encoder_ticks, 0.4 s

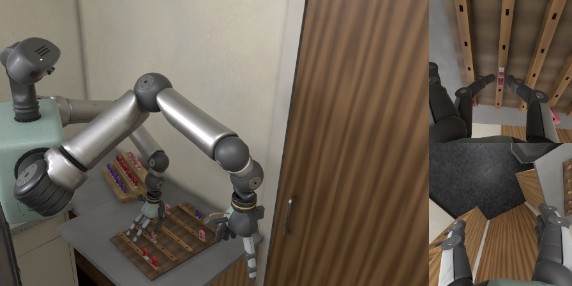R joints 128 -11 112 97 71 35 95, 501 -453 1297, 0 0 -100, 0 100 0, 126, tips 0 -75 145, 23 74 147, 0 74 147, -23 74 147. L joints 76 30 -109 100 -66 -13 -1, 435 130 938, -6 -1 -100, 94 34 -6, 18, tips 0 18 145, 23 -102 129, 0 -17 146, -23 -102 129. Torso joints 935. Base. Camera 101 -1130 2006, 38 81 -45, 92 -40 5
3502,1925,3325,3157,2854,2444,3126,126,0,-75,145,23,74,147,0,74,147,-23,74,147,2916,2384,802,3188,1292,1899,2041,18,0,18,145,23,-102,129,0,-17,146,-23,-102,129,935,0,0,2048

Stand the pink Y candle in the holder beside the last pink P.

3502,1925,3325,3157,2854,2444,3126,126,0,-75,145,23,74,147,0,74,147,-23,74,147,2906,2379,798,3174,1304,1893,2031,17,0,18,145,23,-102,130,0,-17,146,-23,-102,129,935,0,0,2048
